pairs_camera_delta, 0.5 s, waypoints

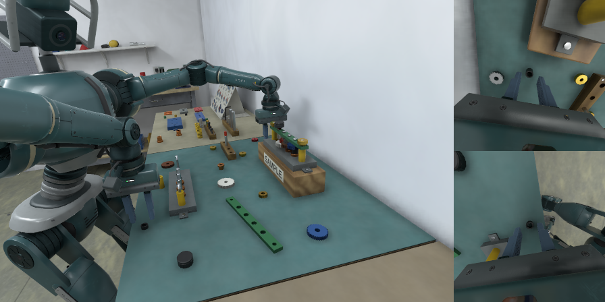R -202 153 593, 9 92 38, -97 16 -17, 33. L 175 -48 979, 8 92 37, -97 16 -17, 33. Base. Camera 384, -8 -92 -37

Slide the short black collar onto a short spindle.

R: position x=+1 y=+21 z=+8 rotation rx=+0.0 ry=+0.0 rz=+0.0 | L: position x=+0 y=+1 z=+0 rotation rx=+0.0 ry=+0.0 rz=-0.1 | base forward=+0 left=+0 turn_left=+0.0
